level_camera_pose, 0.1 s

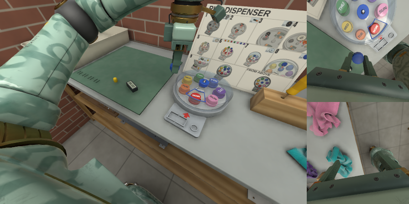R 544 114 -194, 0 100 0, -52 0 -85, 110. L 72 184 310, -1 100 -1, -11 -1 -99, 32. Base. Head 32 50. Camera 332, 0 77 64, 100 0 0
R636528202500600500448500415110 L518546327499600499489499401032 B500500500 E500500

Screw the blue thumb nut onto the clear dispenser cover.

L533548328499600500494500400000
